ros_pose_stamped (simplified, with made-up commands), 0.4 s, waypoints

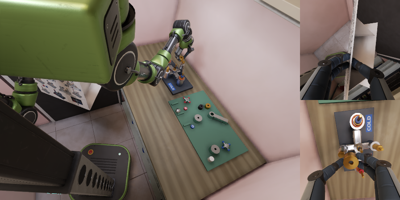R 641 -556 1028, -4 0 -100, -46 89 2, 26, tips 0 -21 145, 12 22 146, -12 21 147. L 406 223 1072, -4 29 -96, 94 -32 -13, 0, tips 0 7 144, 12 -6 146, -12 -7 146. Base. Camera -175 -321 1671, 56 -4 -82, 5 -100 8
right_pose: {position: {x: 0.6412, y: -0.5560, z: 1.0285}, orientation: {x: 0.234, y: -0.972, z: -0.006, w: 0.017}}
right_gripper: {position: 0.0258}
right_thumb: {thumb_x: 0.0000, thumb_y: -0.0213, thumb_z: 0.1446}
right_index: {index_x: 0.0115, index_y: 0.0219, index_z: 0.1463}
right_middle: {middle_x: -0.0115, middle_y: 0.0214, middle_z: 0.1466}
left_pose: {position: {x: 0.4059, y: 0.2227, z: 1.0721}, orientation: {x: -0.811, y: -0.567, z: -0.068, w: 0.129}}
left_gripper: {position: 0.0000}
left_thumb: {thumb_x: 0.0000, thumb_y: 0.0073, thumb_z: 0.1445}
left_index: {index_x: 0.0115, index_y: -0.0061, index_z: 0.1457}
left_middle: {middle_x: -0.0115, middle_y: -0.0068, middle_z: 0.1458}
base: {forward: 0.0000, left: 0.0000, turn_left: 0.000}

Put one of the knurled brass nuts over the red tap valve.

right_pose: {position: {x: 0.6988, y: -0.4839, z: 1.0220}, orientation: {x: 0.283, y: -0.959, z: -0.008, w: 0.016}}
right_gripper: {position: 0.0109}
right_thumb: {thumb_x: 0.0000, thumb_y: -0.0073, thumb_z: 0.1396}
right_index: {index_x: 0.0115, index_y: 0.0099, index_z: 0.1428}
right_middle: {middle_x: -0.0115, middle_y: 0.0084, middle_z: 0.1416}
left_pose: {position: {x: 0.4058, y: 0.2230, z: 1.0731}, orientation: {x: -0.811, y: -0.567, z: -0.068, w: 0.128}}
left_thumb: {thumb_x: 0.0000, thumb_y: -0.0173, thumb_z: 0.1299}
left_index: {index_x: 0.0115, index_y: 0.0169, index_z: 0.1326}
left_middle: {middle_x: -0.0115, middle_y: 0.0166, middle_z: 0.1324}
base: {forward: 0.0000, left: -0.0001, turn_left: 0.000}
